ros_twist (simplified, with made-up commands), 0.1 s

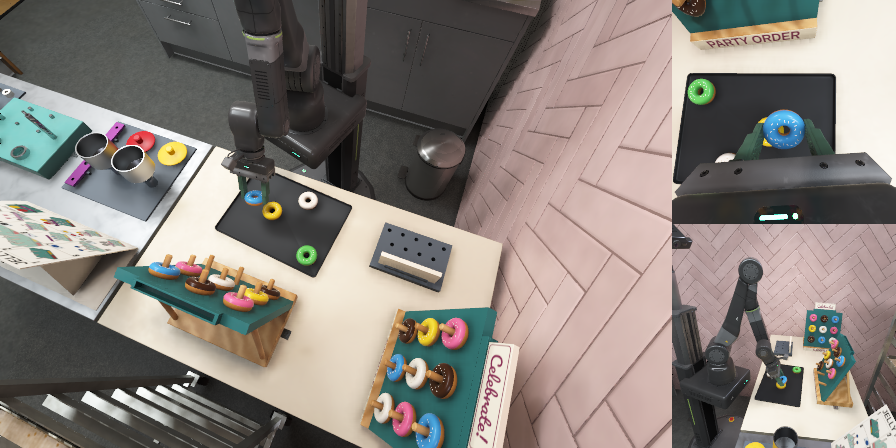R 383 93 87, 41 20 -89, 31 -95 -7, 55. Base. Camera 597 552 888, -32 -26 -91, -60 80 -1

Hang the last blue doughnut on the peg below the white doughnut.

twist: {linear: {x: 0.119, y: 0.095, z: 0.034}, angular: {x: 0.29, y: -0.63, z: 0.02}}
gripper: {position: 0.051}
cmd_vel: {linear: {x: 0.000, y: 0.000}, angular: {z: 0.00}}
